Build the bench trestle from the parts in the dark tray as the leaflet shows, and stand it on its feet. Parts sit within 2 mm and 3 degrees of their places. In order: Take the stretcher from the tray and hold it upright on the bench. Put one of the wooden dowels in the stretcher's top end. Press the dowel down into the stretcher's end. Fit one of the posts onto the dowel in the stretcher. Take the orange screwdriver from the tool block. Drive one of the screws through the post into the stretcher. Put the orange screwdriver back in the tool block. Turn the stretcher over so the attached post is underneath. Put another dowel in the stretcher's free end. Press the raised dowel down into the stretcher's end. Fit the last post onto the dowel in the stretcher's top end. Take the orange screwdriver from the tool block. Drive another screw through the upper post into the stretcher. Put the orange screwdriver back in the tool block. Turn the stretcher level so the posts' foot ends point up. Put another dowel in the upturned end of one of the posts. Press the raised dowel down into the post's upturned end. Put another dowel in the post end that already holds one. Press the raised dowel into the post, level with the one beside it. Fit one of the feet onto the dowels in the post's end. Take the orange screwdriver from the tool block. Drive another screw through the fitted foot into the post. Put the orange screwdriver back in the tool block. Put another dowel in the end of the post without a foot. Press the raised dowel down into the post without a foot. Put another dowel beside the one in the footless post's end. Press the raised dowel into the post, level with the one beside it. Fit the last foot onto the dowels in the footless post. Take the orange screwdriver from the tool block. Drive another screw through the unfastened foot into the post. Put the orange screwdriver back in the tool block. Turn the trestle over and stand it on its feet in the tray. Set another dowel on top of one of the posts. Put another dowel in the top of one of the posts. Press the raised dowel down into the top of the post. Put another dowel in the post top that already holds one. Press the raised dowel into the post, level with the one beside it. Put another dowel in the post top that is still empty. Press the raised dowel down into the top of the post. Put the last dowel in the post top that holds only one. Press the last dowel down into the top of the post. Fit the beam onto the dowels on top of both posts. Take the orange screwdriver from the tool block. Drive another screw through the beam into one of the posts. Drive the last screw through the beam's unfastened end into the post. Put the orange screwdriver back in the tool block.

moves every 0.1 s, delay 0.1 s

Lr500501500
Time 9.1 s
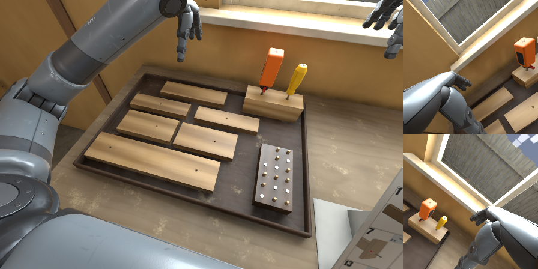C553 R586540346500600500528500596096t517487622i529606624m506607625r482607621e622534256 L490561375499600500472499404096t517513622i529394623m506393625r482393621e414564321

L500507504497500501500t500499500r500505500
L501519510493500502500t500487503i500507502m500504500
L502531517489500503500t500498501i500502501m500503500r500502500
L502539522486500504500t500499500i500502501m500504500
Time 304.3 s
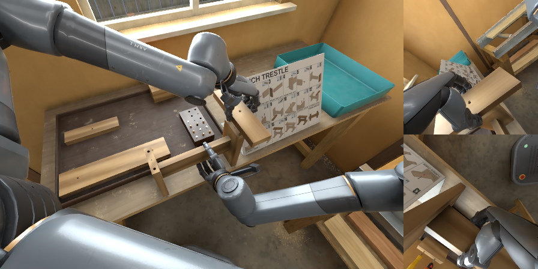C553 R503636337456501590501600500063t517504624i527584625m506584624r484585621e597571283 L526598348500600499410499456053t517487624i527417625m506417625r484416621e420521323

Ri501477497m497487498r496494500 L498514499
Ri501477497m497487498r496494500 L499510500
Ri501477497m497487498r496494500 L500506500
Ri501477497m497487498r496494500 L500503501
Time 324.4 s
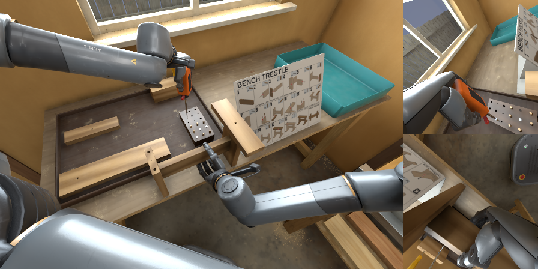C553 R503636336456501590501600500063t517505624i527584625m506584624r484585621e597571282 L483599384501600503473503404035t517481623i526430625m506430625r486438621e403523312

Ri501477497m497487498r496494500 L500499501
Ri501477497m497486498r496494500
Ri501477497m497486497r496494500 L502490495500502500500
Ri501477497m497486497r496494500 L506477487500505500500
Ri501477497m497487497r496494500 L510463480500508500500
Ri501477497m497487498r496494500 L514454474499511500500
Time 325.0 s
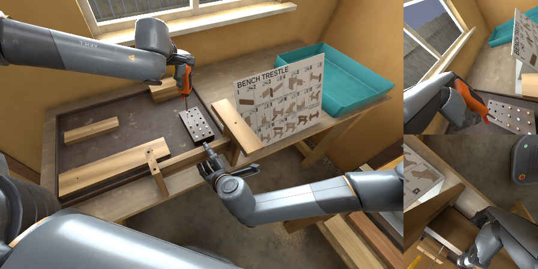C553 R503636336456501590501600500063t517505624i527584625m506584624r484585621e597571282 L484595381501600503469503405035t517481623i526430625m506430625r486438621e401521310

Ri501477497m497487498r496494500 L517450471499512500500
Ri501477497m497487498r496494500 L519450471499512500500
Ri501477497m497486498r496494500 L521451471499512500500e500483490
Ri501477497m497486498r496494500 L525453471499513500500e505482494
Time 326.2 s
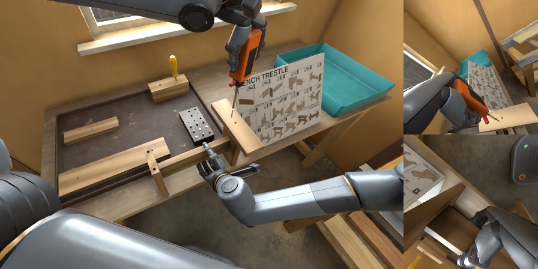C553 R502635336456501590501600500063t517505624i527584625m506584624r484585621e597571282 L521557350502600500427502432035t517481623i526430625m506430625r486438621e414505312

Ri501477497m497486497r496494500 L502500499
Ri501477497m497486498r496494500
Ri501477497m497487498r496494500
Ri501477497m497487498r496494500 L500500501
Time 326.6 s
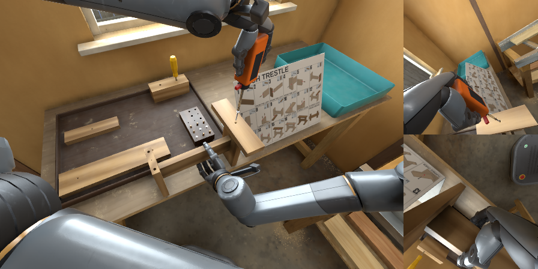C553 R503635336456501590501600500063t517505624i527584625m506584624r484585621e597571282 L525559349503600500425502434035t517481623i526430625m506430625r486438621e416505314

Ri501477497m497486497r496494500
Ri501477497m497486497r496494500
Ri501477497m497486497r496494500
Ri501477497m497487498r496494500 L500501500500501500500
Ri501477497m497487498r496494500 L500504500500502500500
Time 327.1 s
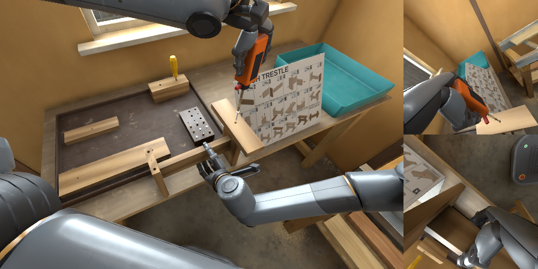C553 R503635336456501590501600500063t517505624i527584625m506584624r484585621e597571282 L525559349503600500425502434035t517481623i526430625m506430625r486438621e416505314

Ri501477497m497487498r496494500 L500505500
Ri501477497m497486497r496494500 L500503501
Ri501477497m497486497r496494500 L500503501
Ri501477497m497486498r496494500 L500503500
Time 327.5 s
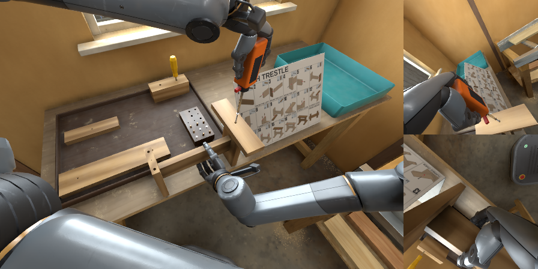C553 R503635336456501590501600500063t517505624i527584625m506584624r484585621e597571282 L525561349503600500424502435035t517481623i526430625m506430625r486438621e416506314

Ri501477497m497487498r496494500 L500504500
Ri501477497m497487498r496494500 L500505500
Ri501477497m497486497r496494499 L500507500
Ri501477497m497486497r496494499 L500508500
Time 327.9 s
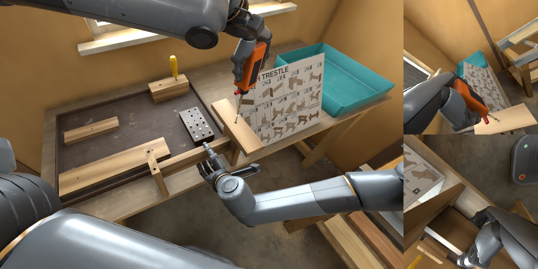C553 R503635336456501590501600500063t517505624i527584625m506585624r484585621e597571282 L525563349503600500424502435035t517481623i526430625m506430625r486438621e416507315

Ri501477497m497486497r496494500 L500510501t504460485i497531487m500520491
Ri501477497m497487498r496494500 L500511501
Ri501477497m497487498r496494500 L500510500
Ri501477497m497487498r496494500 L499508500
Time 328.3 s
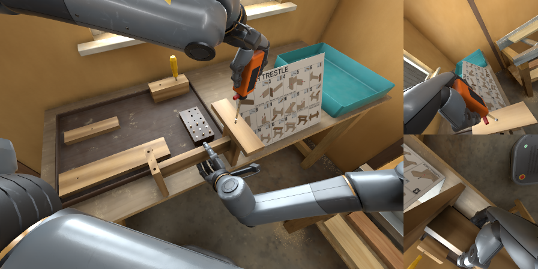C553 R503635336456501590501600500063t517505624i527584625m506584624r484585621e597571282 L525568349503600500424502435035t516482623i526430625m506430625r486438621e416508316

Ri501477497m497486498r496494500 L499505501
Ri501477497m497486497r496494500 L499504501500500500500
Ri501477497m497486497r496494500
Ri501477497m497486497r496494500 Lt506459486
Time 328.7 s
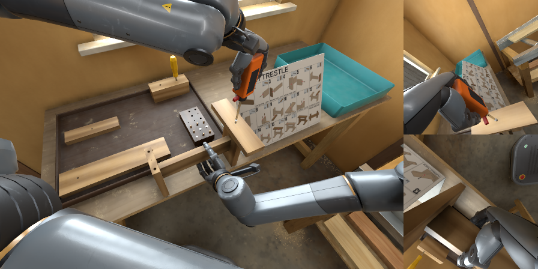C553 R503635337456501590501600500063t517505624i527584625m506585624r484585621e597571283 L525569349503600501424503436035t516482623i526430625m506430625r486438621e416509316

Ri501477497m497486498r496494500
Ri501477497m497487498r496494500
Ri501477497m497487498r496494500 L499505501
Ri501477497m497486497r496494500 L500507501
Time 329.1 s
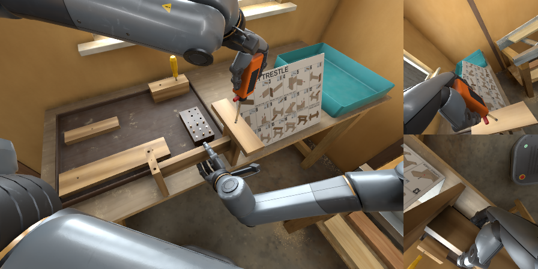C553 R503635337456501590501600500063t517505624i527584625m506585624r484585621e597571283 L525569349503600501424503435035t516482623i526430625m506430624r486438621e416509316

Ri501477497m497486497r496494500 L500510501
Ri501477497m497486497r496494500 L499513501
Ri501477497m497486497r496494500 L499514501
Ri501477497m497486497r496494499 L499516501t505457483i498528489m500515495
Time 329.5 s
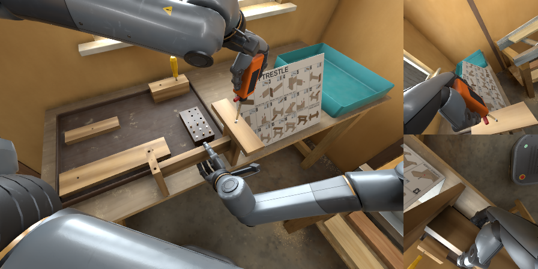C553 R503636337456501590501600500063t517505624i527584625m506585624r484585621e597571283 L526569349504600501424504436035t516482623i526430625m506430624r486438621e417509317

Ri501477497m497486497r496494499 L499516502
Ri501477497m497486498r496494500 L499517502
Ri501477497m497486498r496494500
Ri501477497m497486497r496494500
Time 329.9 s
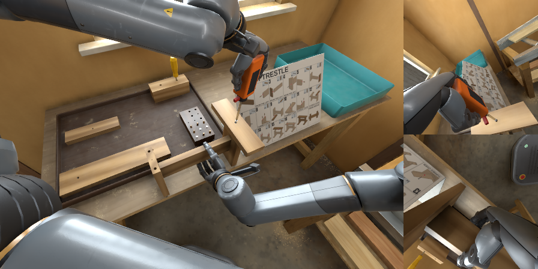C553 R503636337456501590501600500063t517505624i527584625m506585624r484585621e597571283 L526570349504600501424504435035t516482623i526430625m506430624r486438621e417510317

Ri501477497m497486497r496494500 L498517502
Ri501477497m497486497r496494500
Ri501477497m497486497r496494500 L499517502
Ri501477497m497486497r496494500 L499517502
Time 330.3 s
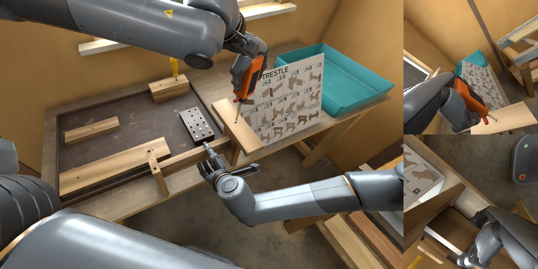C553 R503635337456501590501600500063t517505624i527584625m506585624r484585621e597571283 L526570349503600501424504435035t516482623i526430625m506430624r486438621e417510317

Ri501477497m497486497r496494500
Ri501477497m497486497r496494500 L498517502
Ri501477497m497486498r496494500
Ri501477497m497486498r496494500 L499517502
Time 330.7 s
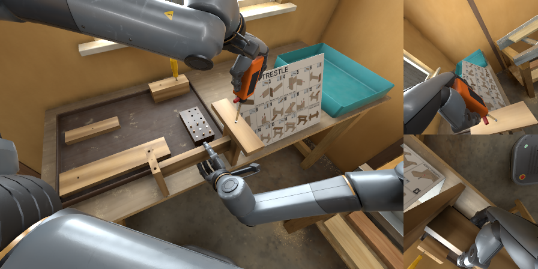C553 R503635337456501590501600500063t517505624i527584625m506585624r484585621e597571283 L526570349503600501424503435035t516482623i526430625m506430624r486438621e417510318

Ri501477497m497486497r496494500 L499517502
Ri501477497m497486497r496494499 L499517502
Ri501477497m497486497r496494499 L499517502
Ri501477497m497486497r496494500 L499517502
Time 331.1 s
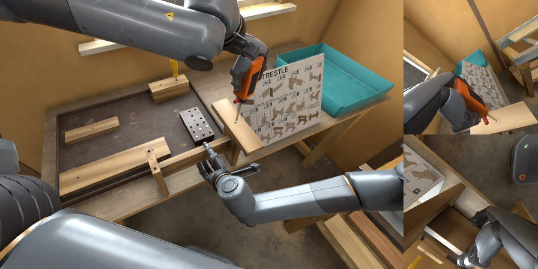C553 R503635337456501590501600500063t517505624i527584625m506585624r484585621e597571283 L526571349503600501424503435035t516482623i526430625m506430624r486438621e417510318

Ri501477497m497486497r496494500 L498517502
Ri501477497m497486497r496494500 L498517502
Ri501477497m497486497r496494500 L499517502
Ri501477497m497486497r496494500 L499517502
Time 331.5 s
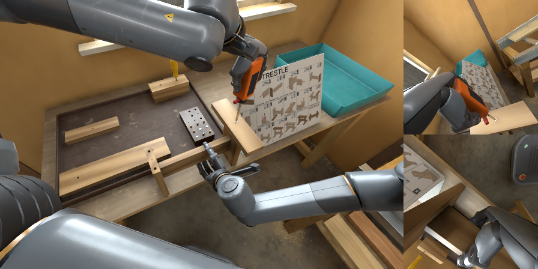C553 R503635337456501590501600500063t517505624i527584625m506585624r484585621e597571283 L526571349503600501424503435035t517482623i526430625m506430624r486438621e417510318

Ri501477497m497486497r496494500 L499517502
Ri501477497m497486497r496494500 L499518502
Ri501477497m497486498r496494500
Ri501477497m497486497r496494500
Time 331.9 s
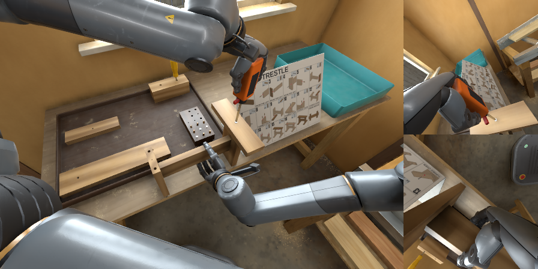C553 R503635337456501590501600500063t517505624i527584625m506585624r484585621e597571283 L526572349503600501424503435035t517482623i526430625m506430624r486438621e417510318

Ri501477497m497486497r496494500
Ri501477497m497486497r496494500
Ri501477497m497486497r496494500 L499517501
Ri501477497m497486497r496494499 L499517501
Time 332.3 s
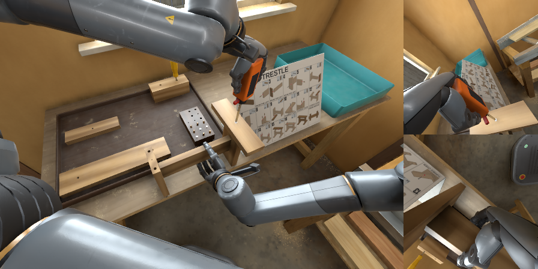C553 R503635337456501590501600500063t517505624i527584625m506585624r484585621e597571283 L526572349503600501424503435035t517482623i526430625m506430624r486438621e417510318

Ri501477497m497486497r496494499
Ri501477497m497486497r496494500 L499517502
Ri501477497m497486498r496494500 L499517502
Ri501477497m497486498r496494500 L499517501
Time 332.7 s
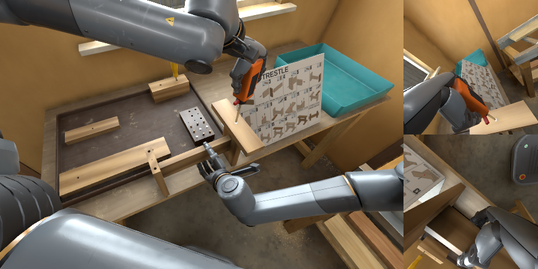C553 R503635337456501590501600500063t517505624i527584625m506585624r484585621e597571283 L526572349503600501424503435035t518482623i526430625m506431624r486438621e417511318

Ri501477497m497486497r496494500 L499517501
Ri501477497m497486497r496494500
Ri501477497m497486497r496494500 L499517502
Ri501477497m497486497r496494500 L499517501
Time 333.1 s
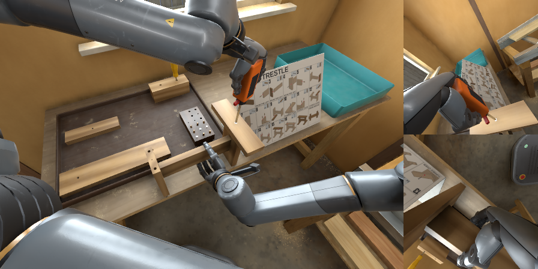C553 R503635337456501590501600500063t517505624i527584625m506585624r484585621e597571283 L526572349503600501424503435035t518482623i526430625m506431624r486438621e417511318

Ri501477497m497486497r496494500 L499517501
Ri501477497m497486497r496494500 L499518501
Ri501477497m497486498r496494500
Ri501477497m497486498r496494500
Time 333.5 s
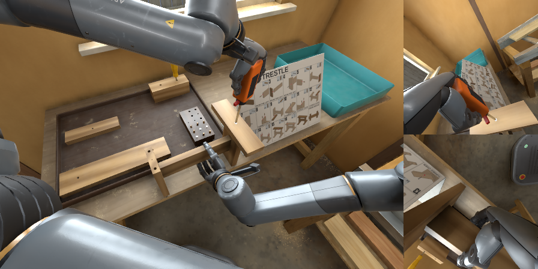C553 R503635337456501590501600500063t517505624i527584625m506585624r484585621e597571283 L526573349503600501425503434035t519482623i526430625m506431624r486438621e417511318

Ri501477497m497486497r496494500
Ri501477497m497486497r496494499
Ri501477497m497486497r496494499
Ri501477497m497486497r496494500 L500517501
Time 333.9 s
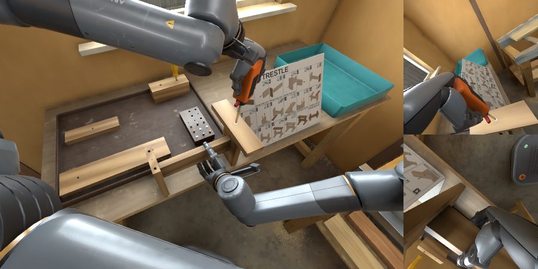C553 R503635337456501590501600500063t517505624i527584625m506585624r484585621e598571283 L526573349503600501425503434035t521482623i526430625m506432624r486438621e417511318

Ri501477497m497486497r496494500
Ri501477497m497486497r496494500
Ri501477497m497486497r496494500
Ri501477497m497486497r496494500
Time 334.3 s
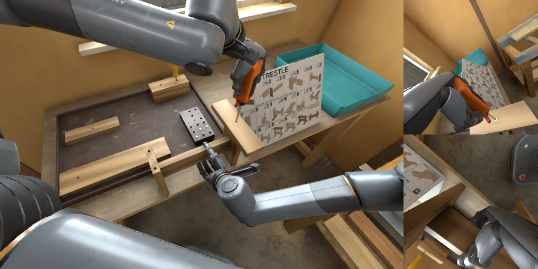C553 R503635337456501590501600500063t517505624i527584625m506585624r484585621e598571283 L526573349503600502425503434035t522482623i526430625m506432624r486438621e417511318

Ri501477497m497486497r496494500 L500516501
Ri501477497m497486498r496494500 L500511501
Ri501477497m497486498r496494500 L500505501
Ri501477497m497486497r496494500 L499499501
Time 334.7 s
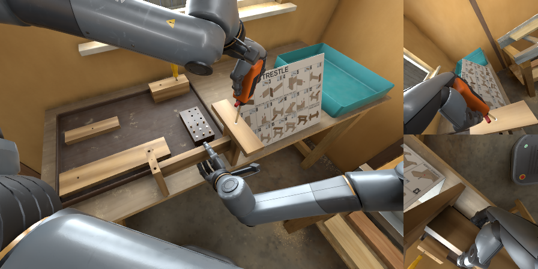C553 R503635337456501590501600500063t517505624i527584625m506585624r484585621e597571283 L526573349503600501425503434035t521482623i526430625m506432624r486438621e417511318

Ri501477497m497486497r496494500 L499492501
Ri501477497m497486497r496494500 L499483500
Ri501477497m497486498r496494500 L496479504500500499500t505457484m500516494
Ri501477497m497486498r496494500 L488485514500496499500
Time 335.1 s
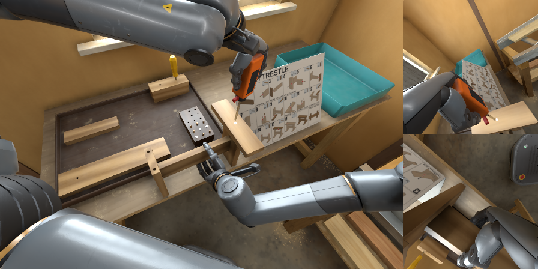C553 R503635336456501590501600500063t517505624i527584625m506585624r484585621e597571282 L525568349503600500424502435035t516482623i526430625m506430625r486438621e416510316

Ri501477497m497486498r496494499 L477491527500491500500t507457484
Ri501477497m497486497r496494499 L467493537500488500500e485500490
Ri501477497m497486497r496494500 L462493542501486500500e485501490
Ri501477497m497486497r496494500 L461494544501485500500t507457484e487503492
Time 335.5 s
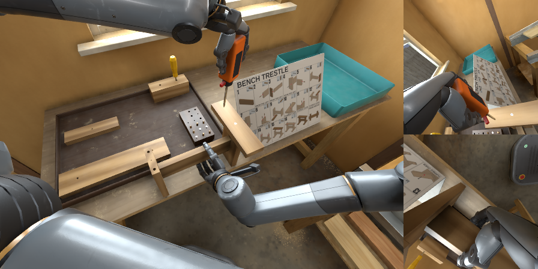C553 R502636336456501590501600500063t517505624i527584625m506585624r484585621e597571282 L516565359503600500432503427035t518482623i526430625m506430625r486438621e411510313

Ri501477497m497486497r496494500 L460497544500485500500e490505494
Ri501477497m497486498r496494500 L461501544500485500500e492505496
Ri501477497m497486498r496494500 L461505545501484500500e494506498
Ri501477497m497486498r496494500 L461509544501484500500e497506501
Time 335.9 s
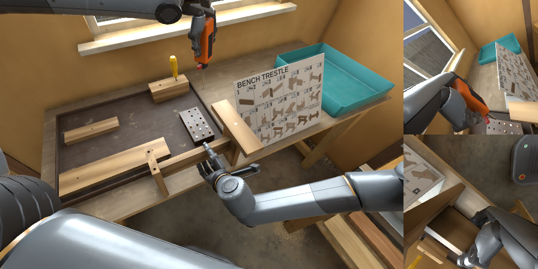C553 R503636336456501590501600500063t517505624i527584625m506585624r484585621e597571282 L499564378503600502450503414035t519482623i526430625m506430625r486438621e406512310

Ri501477497m497486497r496494500 L462513543500485500500t507457483e499507503
Ri501477497m497486497r496494500 L463517542500485500500e501508505
Ri501477497m497486497r496494500 L464520542501485500500e503509507
Ri501477497m497486498r496494500 L465523541501485500500e505509509
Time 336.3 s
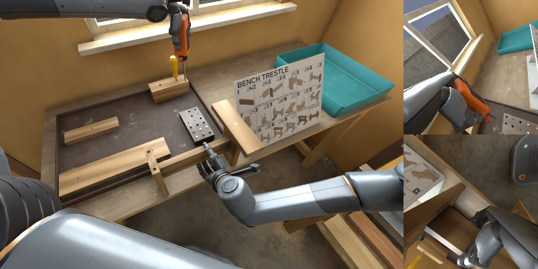C553 R503636336456501590501600500063t517505624i527584625m506584624r484585621e597571282 L480570399503600502474503404035t521482623i526430625m506431625r486438621e406515311

Ri501477497m497486498r496494500 L465526540501485500500e507511511
Ri501477497m497486497r496494500 L467528538501485500500e510512513
Ri501477497m497486497r496494499 L468530537501485500500e512513514
Ri501477497m497486497r496494499 L469532537501485500500e514515515
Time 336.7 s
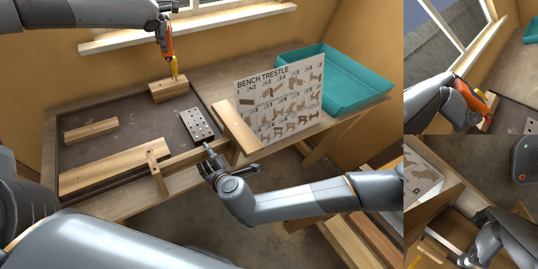C553 R503635336456501590501600500063t517505624i527584625m506584624r484585621e597571282 L465582416502600503496503400035t521482623i526430625m506431625r486438621e409519316

Ri501477497m497486498r496494500 L470535536501485499500e517518517
Ri501477497m497486498r496494500 L470536536501484499500
Ri501477497m497487497r496494500 L472532533501486500500
Ri501477497m497486497r496494500 L480523525501490500500
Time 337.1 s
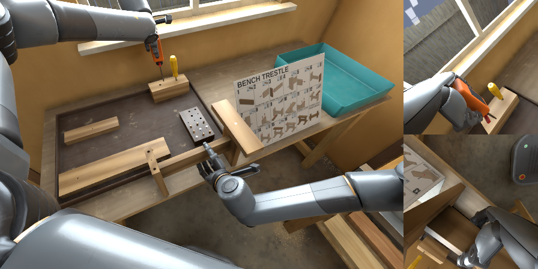C553 R503635336456501590501600500063t517505624i527584625m506585624r484585621e597571282 L451597431501600504519503402035t521482623i526430625m506431625r486438621e416527323

Ri501477497m497486497r496494500 L488515516501493500500
Ri501477497m497487498r496494500 L495507508
Ri501477497m497487498r496494500 L498503503501499500500
Ri501477497m497487498r496494500
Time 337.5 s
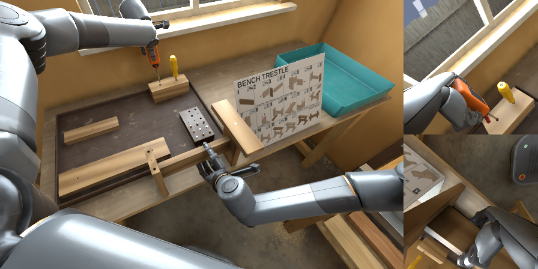C553 R503635336456501590501600500063t517505624i527584625m506584624r484585621e597571282 L445603437501600504527504404035t521482623i526430625m506431625r486438621e422534327

Ri501477497m497486497r496494500 L501499501
Ri501477497m497486497r496494500 Lt506457483
Ri501477497m497486498r496494500
Ri501477497m497487498r496494500 L500499500
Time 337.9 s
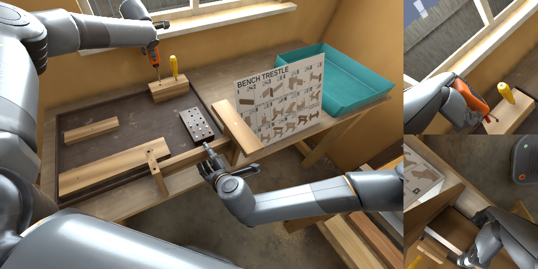C553 R503635336456501590501600500063t517505624i527584625m506584624r484585621e597571282 L446603437501600505528505404035t522482623i526430625m506431625r486438621e422534328

Ri501477497m497487498r496494500
Ri501477497m497486497r496494499
Ri501477497m497486497r496494499 L500499500500499500500
Ri501477497m497486497r496494500 L500500500499497501500
Ri501477497m497487498r496494500 L501502500498495502500
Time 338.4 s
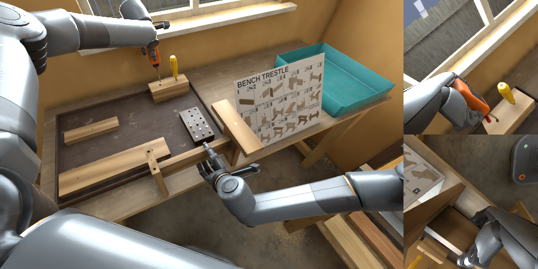C553 R503635336456501590501600500063t517505624i527584625m506584624r484585621e597571282 L445603437501600505528505404035t522482623i526430625m506432625r486438621e422534327

Ri501477497m497487498r496494500 L502503500498495502500
Ri501477497m497487498r496494500 L502503500
Ri501477497m497486498r496494500 L500504500
Ri501477497m497486497r496494500 L499507500
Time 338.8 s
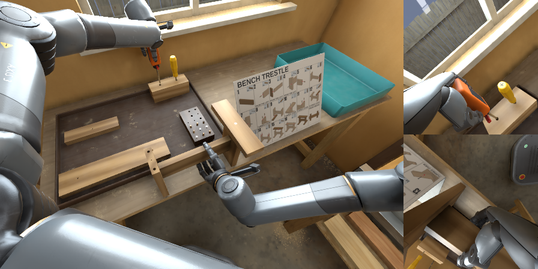C553 R503635336456501590501600500063t517505624i527584625m506585624r484585621e597571282 L446605437498600503534503406035t522482623i526430625m506432625r486438621e425535329

Ri501477497m497486497r496494500 L500510500
Ri501477497m497486497r496494500 L501513501
Ri501477497m497487498r496494500 L501517501
Ri501477497m497487498r496494500 L500520500e504508502
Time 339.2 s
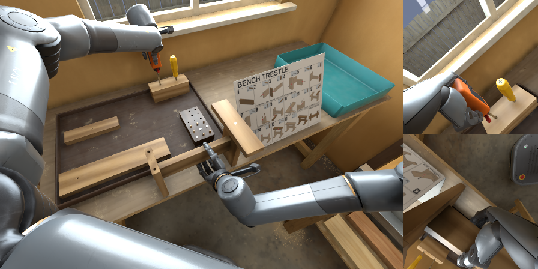C553 R503635336456501590501600500063t517505624i527584625m506584624r484585621e597571282 L446609437498600503533503406035t522482623i526430625m506432625r486438621e426537329

Ri501477497m497486498r496494500 L500521500e504508501
Ri501477497m497486498r496494500 L500520500e504508501
Ri501477497m497486497r496494499 L500517500
Ri501477497m497486497r496494499 L500513500
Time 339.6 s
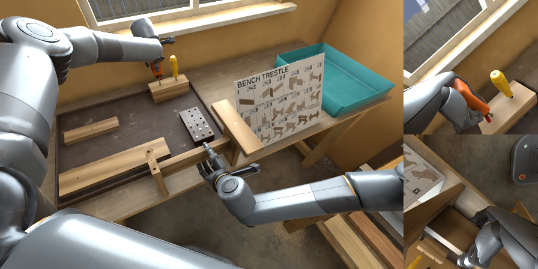C553 R503636336456501590501600500063t517505624i527584625m506585624r484585621e597571282 L446618437498600503533503406035t522482623i526430625m506432625r486438621e428541330

Ri501477497m497486497r496494500 L500507500
Ri501477497m497487498r496494500 L500503500
Ri501477497m497487498r496494500 L500501500
Ri501477497m497487498r496494500
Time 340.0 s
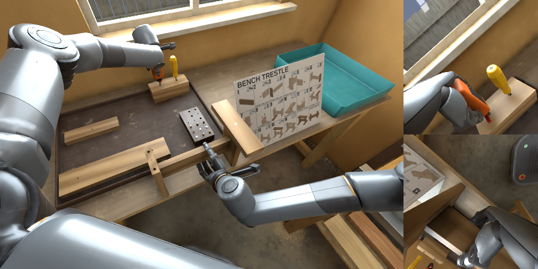C553 R503636336456501590501600500063t517505624i527584625m506584624r484585621e597571282 L446622437498600503533503406035t522482623i526430625m506432625r486438621e429544330

Ri501477497m497486497r496494500
Ri501477497m497486497r496494500
Ri501477497m497486497r496494500 L500501500t503460487i498526491m500514494
Ri501477497m497487498r496494500 Lt501481496i499512497m500506498
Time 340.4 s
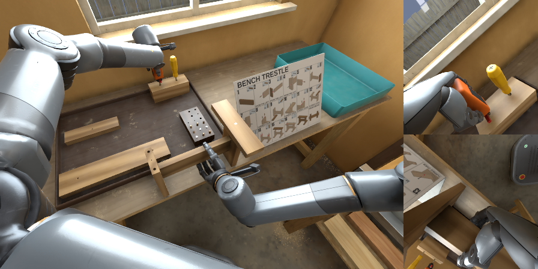C553 R503636336456501590501600500063t517505624i527584625m506584624r484585621e597571282 L446623437498600503533503406035t522482623i526430625m506432625r486438621e429544331

Ri501477497m497487498r496494500 Lt500501500i500499500m500499500
Ri501477497m497486498r496494500 Lr500499500
Ri501477497m497486497r496494500 Lt500501500i500499500m500499500r500498500
Ri501477497m497486497r496494500 Lt500501500i500499500m500498500r500497500
